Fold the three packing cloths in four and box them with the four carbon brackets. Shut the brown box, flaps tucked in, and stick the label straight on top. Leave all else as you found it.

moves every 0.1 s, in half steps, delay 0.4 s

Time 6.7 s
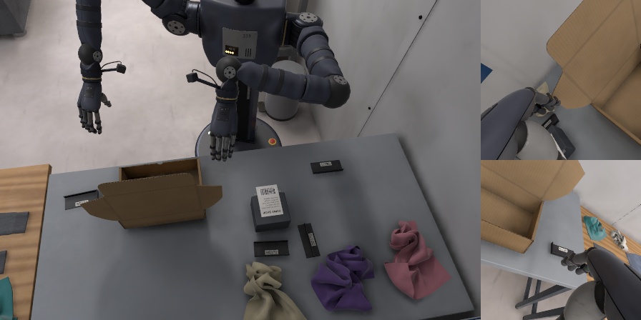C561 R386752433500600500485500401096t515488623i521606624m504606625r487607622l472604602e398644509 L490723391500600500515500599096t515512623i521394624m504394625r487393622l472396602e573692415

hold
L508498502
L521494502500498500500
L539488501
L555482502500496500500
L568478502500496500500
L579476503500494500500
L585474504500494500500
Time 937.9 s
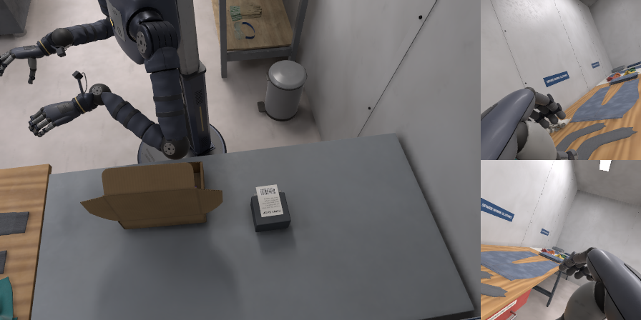C561 R301745470453567442432431475083t515498625i521595626m504596625r488597622l473597606e369766573 L343744415431567474545569557047t515484625i521423625m504422625r487422621l472420609e453744400

B500500587
B500500586
B500500584
B500500582
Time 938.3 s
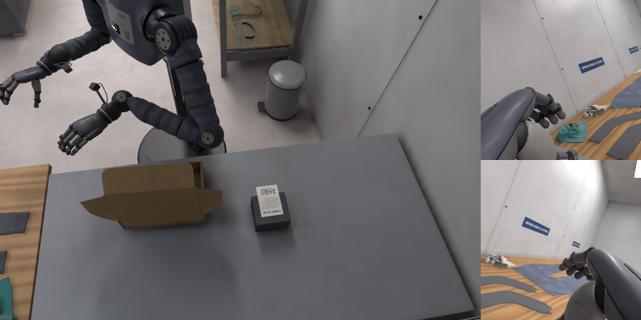C561 R316745440469567432441431459083t515498625i521595626m504596625r488597622l473597606e356766557 L371744397440567457529569567047t515484625i521423625m504422625r487422621l472420609e481744411

B500500579
B500500576
B500500573
B500500569
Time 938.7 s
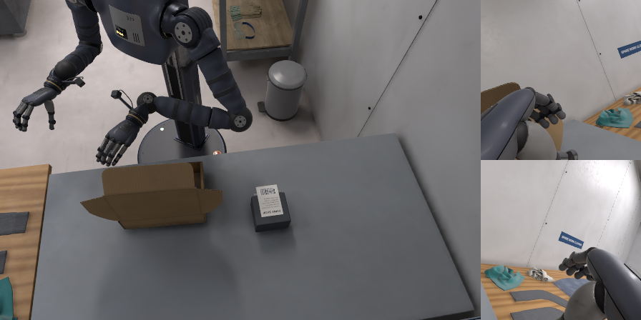C561 R338745415487567427453431445083t515498625i521595626m504596625r488597622l473597606e348766538 L402744388452567444512569572047t515484625i521423625m504422625r487422621l472420609e506744428

B499500564
B499500559
R499500502 B500500554
B500500549
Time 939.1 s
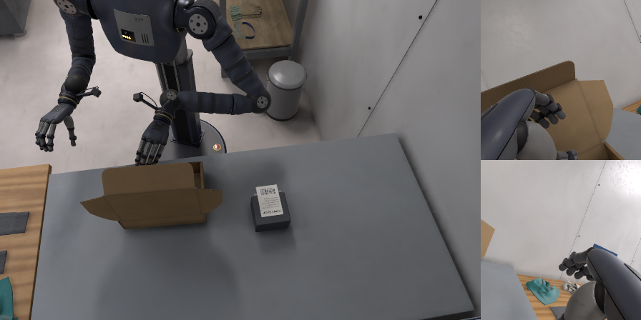C561 R362745398504567426466431436083t515498625i521595626m504596625r488597622l473597606e344766520 L431744386466567434495569573047t515484625i521423625m504422625r487422621l472420609e523744449

L498500499 B500500543
R497500501 B500500537
B500500530
B500500524
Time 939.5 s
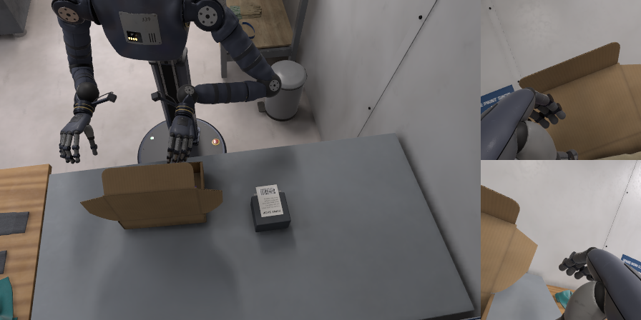C561 R381745390515567427476431432083t515498625i521595626m504596625r488597622l473597606e345766506 L451743389476567430484569571047t515484625i521423625m504422625r487422621l472420609e533744467

L498500499 B500500517
R498500499 L496500498 B500500510
hold
hold
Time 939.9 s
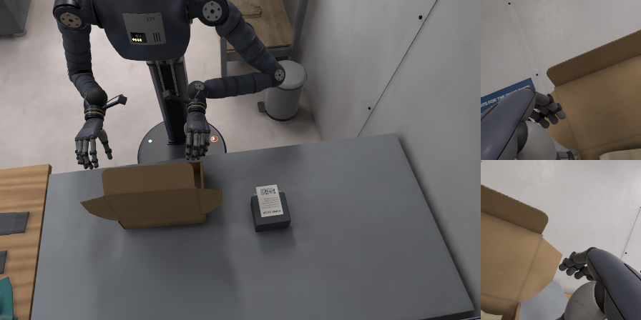C561 R395745386523567429484431429083t515498625i521595626m504596625r488597622l473597606e346766497 L465744392484567428476569569047t515484625i521423625m504422625r487422621l472420609e538745480

hold
hold
Rt500499500i500501500m500499500l499502499
R496496494504500497500t500508500i500493500m500491500r500491500l500495502 L507496495504500502500
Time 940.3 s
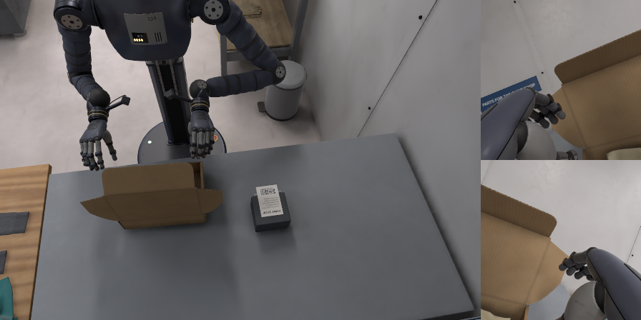C561 R399745385526567430487431429083t515498625i521595626m504596625r488597622l473597606e346766494 L469744393487567427474569568047t515484625i521423625m504422625r487422621l472420609e539745484

R493492488509498495500t500511500i500490500m500488500r500488500l500493503 L514492489506500505500
R487484480515498492500i500490500m500488500r500489500l500494503 L525488481511502510500
R484480474519496489500t500509500i500490500m500489500r500489500l500490502 L534484476514502511500
R480476468522496486500t500509500i500491500m500495500r500495500l500491501 L541478471517502515500
R477474464527496486500t500502500i500497500m500496500r500495500l500491500 L546478469521502517500
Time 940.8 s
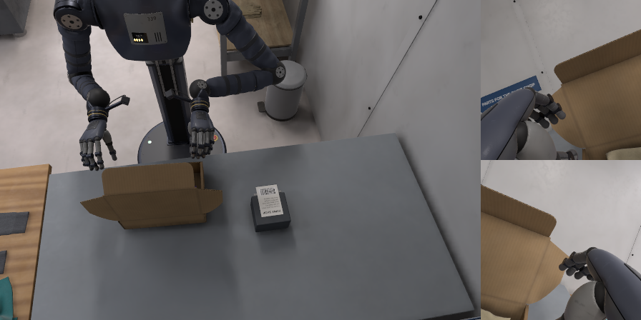C561 R399745385526567431486432428080t515499625i521594626m504594625r488595622l472597606e346766493 L469743393487568428474568569047t515484625i521423625m504422625r487422621l472420609e539744483

R476472462527496486500t500502500i500497500 L548476466523504518500
R476472462528494485500t500498500m500499500 L550476466521504517500
R480474464528494485500t500505499i500495499m500499499 L544476468520502519500e531446491
R480474464527494486500t500503500i500500499 L539478470520502519500
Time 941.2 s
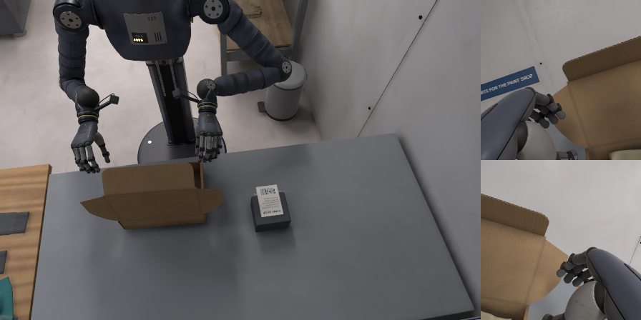C561 R396742380533573441483443420053t515512625i521580626m504579626r488580622l473584611e341763482 L475740388480573435469558575047t515484625i521423625m504422625r487422621l472420609e544738481

R480474459527494486500t500505500i500498500m500499500 L537476465523504518500
R478472454526496488500t500501500i500502500m500500501 L539476457524506519500
R481472448523496489500 L534472452524506519500
R483474447523494489500t500499500 L530474452524508519500
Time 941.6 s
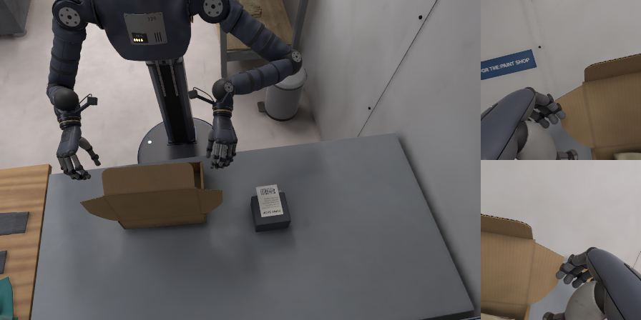C561 R392736372543579458481462409049t515513625i521577626m504578625r488578622l473580609e336757466 L485736382468579448465542584047t515484625i521423625m504422625r487422621l472420609e551727479

R488478452523494489500 L524478456524508519500
R491482455520494492500 L517482457523508518500
R501490452512494495500 L507490450513508511500
R511502445504494497500 L497502443505506504500
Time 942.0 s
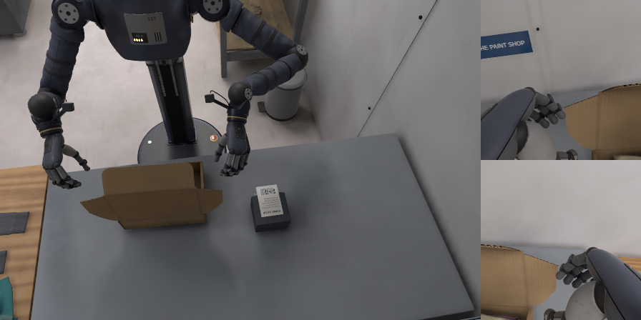C561 R388731363552581475482482403045t515517624i521577625m504577626r488578622l473580609e335749451 L492731373456582463463522591047t515484625i521423625m504422625r487422621l472420609e554718475

R525524454500496500500 L482524451500504500500
R533540469 L471542464
R534546485 L468546480
R531540495 L472540489500500500500
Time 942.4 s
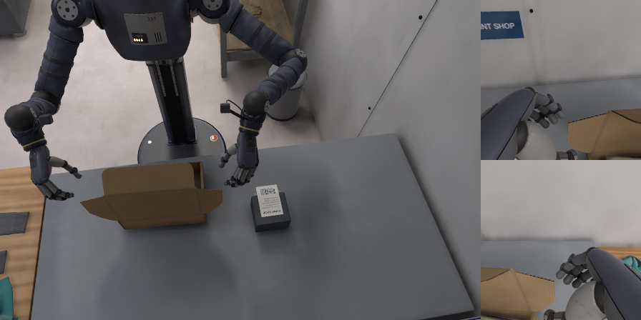C561 R386727354558580489486496401046t515516625i521578625m504577626r488578622l473580609e337742440 L495727364445580478468504595047t515484625i521423625m504422625r487422621l472420609e551716465

R525532499500500500500 L478532494
R516522499 L484524497
R507512499 L490512497
hold
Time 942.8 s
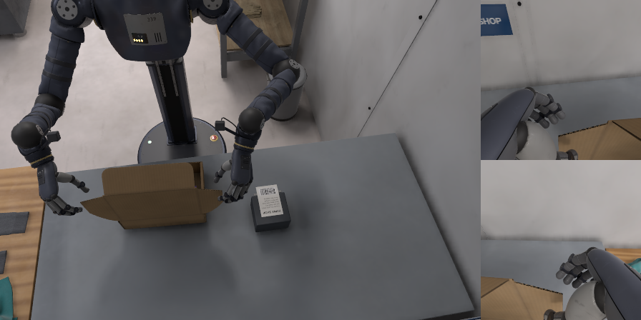C561 R392733346559580491488497401046t515516625i521578625m504577626r488578622l473580609e343742437 L491733356444580480470503595047t515484625i521423625m504422625r487422621l472420609e545720458

hold
R502498501
Rt500505500i500496501m500495500r500496500l500496500 L502498501t500494500i500504500m500504500r500504500l500504500
Ri500495501m500494500r500495500l500495500 Lt500493500i500505500m500505500r500505500l500505500
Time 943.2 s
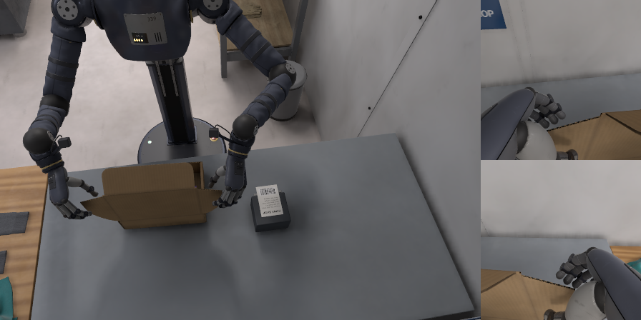C561 R396739346559581491488497401046t515516625i521578625m504577626r488578622l473580609e345744438 L487739354444581480470503595047t515484625i521423625m504422625r487422621l472420609e542722457

Rt500505500i500495500m500494500r500495500l500495500 Lm500505500r500505500
Rt500505500i500493500m500494500r500495500l500495500 Lt500495500i500505500m500505500r500505500l500505500
Rt500504500i500493500m500494500r500495500l500495500 Lt500496500i500504500m500505500r500505500l500505500
Rt500505500i500494500m500494500r500494500l500495500 Lt500496500i500505500m500505500r500505500l500505500
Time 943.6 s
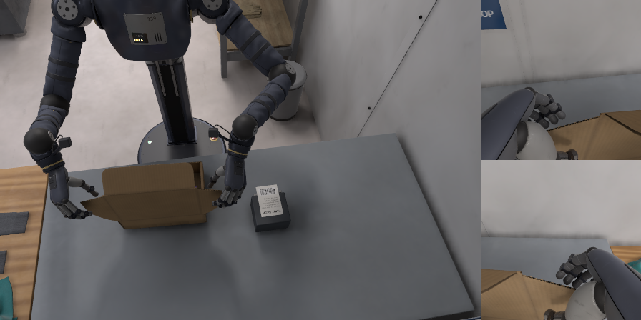C561 R397739346559580491488497401046t515516625i521578625m504577626r488578622l473580609e345744438 L487739354444580480470503595047t515484625i521423625m504422625r487422621l472420609e542722457

Rt500505500i500493500m500494500r500494500l500495500 Lt500495500i500505500m500505500r500505500l500505500
Rt500505500i500493500m500494500r500494500l500495500 Lt500495500i500504500m500505500r500505500l500505500
Rt500505500i500493500m500494500r500494500l500495500 Lt500495500i500505500m500505500r500505500l500505500
Rt500505499i500492499m500494499r500494500l500495500 Lt500495500i500505500m500505500r500505500l500505500
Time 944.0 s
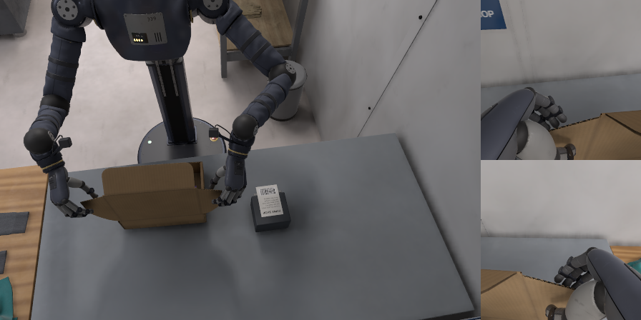C561 R397739346559580491488497401030t515523625i521569626m504568626r488571622l473572609e345744438 L487739354444580480470503595031t515476625i521430625m504430625r487429621l472428609e543722457

Rt500505499i500493499m500494499r500494500l500495500 Lt500495500i500505500m500505500r500505500l500505500
Rt500505500i500493500m500494500r500494500l500495500 Lt500495500i500505500m500505500r500505500l500505500
Ri500495500m500495500r500494500l500495500 Lt500495500i500505500m500505500r500505500l500506500
Rt500503501m500495500r500494499l500495500 Lt500495500i500505500m500505500r500505500l500506500
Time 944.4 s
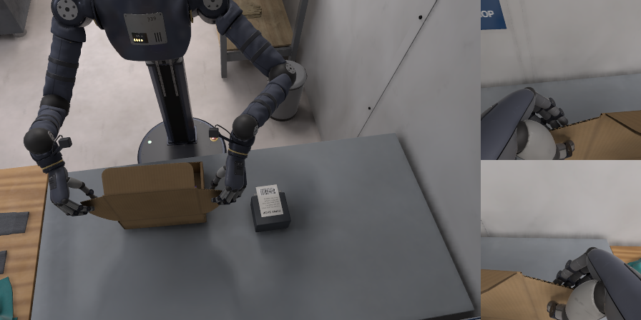C561 R397739346559580491488497401017t515529625i521561626m504561626r488563622l473566609e345744438 L487739354444580480470503595020t515470625i521435625m504436625r487435621l472434609e543722457

Rt500505500r500494499l500495500 Lt500500499i500505500m500505500r500505500l501506500
Rt500502499m500499499r500499499l500493500 Lt500501499i500505500m500505500r501500500l501505500
Rt501514495i499493497m500497498r500498499l500492500 Lt500498499i500504500m500502500r500501499
Rt503526488i499486494m501494496r501496498 Lt501484495i500505497m500502498r500502499l500503500
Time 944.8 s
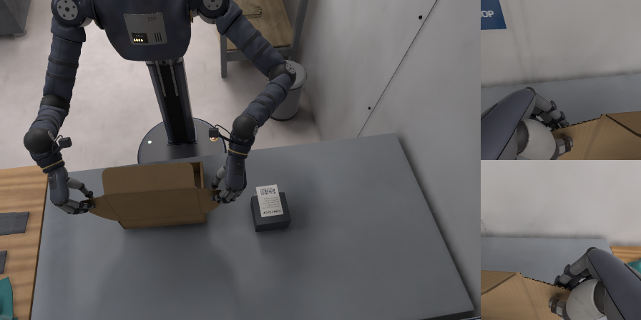C561 R397739346559580491488497401004t515534624i521553626m504554626r488556622l473560609e345744438 L487739354444580480470503595008t515465625i521442625m504442625r487442622l472440609e543722457

R500500500t504533484i498483492m501491495 Lt503472489i499510494m500505496r500503499
Lt504466484i499514492m501508495r501504498
Ri495483492m500491496 Lt504469485m501510495r501505498
Rt503530485i496482491m500491495
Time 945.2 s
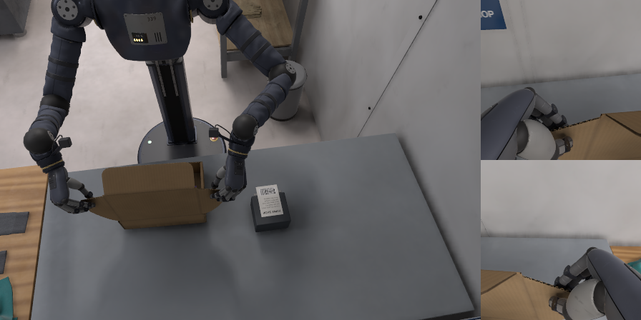C561 R397739346559580491488497401000t515536624i521550625m504552625r487554622l473552610e345744438 L487739354444580480470503595003t515465624i521447626m504447626r488444622l473447609e543722457

hold
hold
hold
R497500501 L500500500
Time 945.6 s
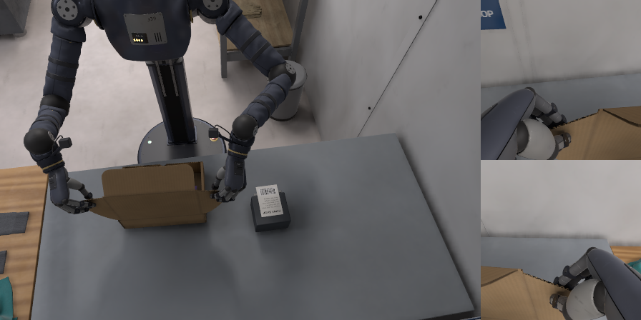C561 R397739346559580491488497401000t516538624i522550625m504552625r488554622l473549609e345744438 L487739354444581480470503595000t515459624i521448624m505446625r488444621l472449609e542722457

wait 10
R498500504500502500500 L501498503500498500500
R497500505500504500500 L500498504500494500500
R498500508500508500500 L499500506499492502500
R498500508500512500500 L498500508499490502500t503471486r501506498e505498507
R501500512500512500500 L500500513500486500500
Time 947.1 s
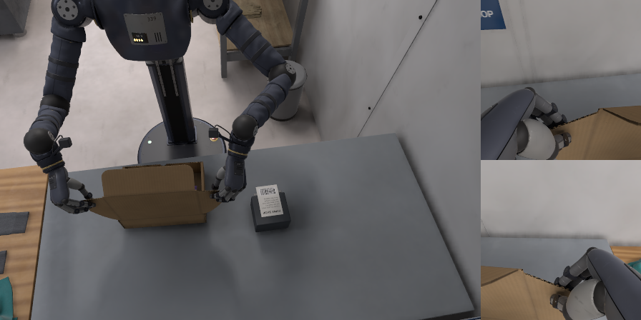C561 R397739346559580490488497401000t515538624i521550625m503551625r488553621l473549609e345744438 L487739354444580480470503595000t516459624i521448624m504446625r488444621l472449609e542722457

R501500512500514500500 L498500513500484500500
R502502514500514500500 L498500513500484500500
R502502514500516500500 L497500512500486500500
R503502512501516498500 L496500513500486500500
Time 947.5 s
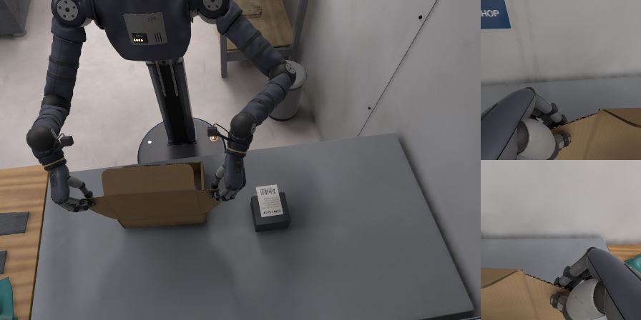C561 R396739347558580487483496402000t515538624i521549625m503551625r488553622l473549609e345746440 L486739355445580477466504594000t516459624i521448624m504446625r488444621l472449609e543723458

R505502513501514498500 L494500513501484503500
R505502513500514500500 L492500512501484503500
R507502512500516500500 L492500512499484502500
R507502512501516498500 L490500511499484502500t504471485r501507497
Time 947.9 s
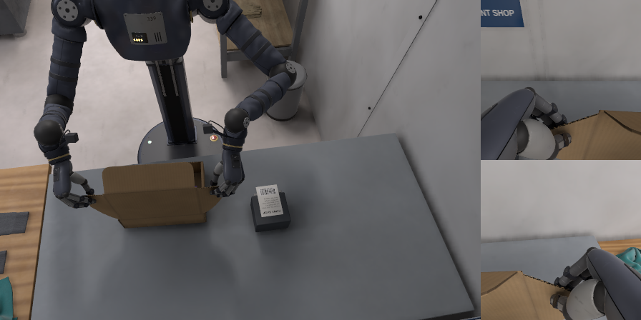C561 R396739349557580480473496404000t515538624i521549625m503552625r488554622l473549609e347748442 L486739358448580470456504590000t515460624i521448624m504446625r488444622l472449609e543724460

R509502513501514498500 L488500510499486502500
R510502512500514500500 L488500510500486500500
R512502512500514500500t505529485i498481490m502490495e512506503 L487500509502486501500
R514502513501514498500 L487500509501486503500
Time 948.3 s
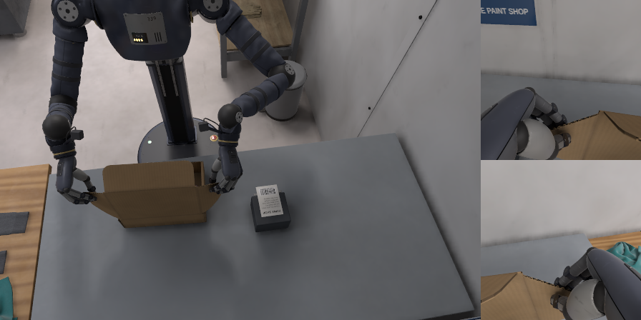C561 R397739351554580474462495407000t515538624i521549625m503552625r488554622l473549609e349750444 L486739360451580464446504584000t515460624i521448624m504446625r488444622l472449609e542726460

R514502513501514498500 L484500510499486502500
R514502511501512498500 L484500510499486502500
R511500510501510498500 L484500506499488502500
R510500507501508498500 L487500505499492502500
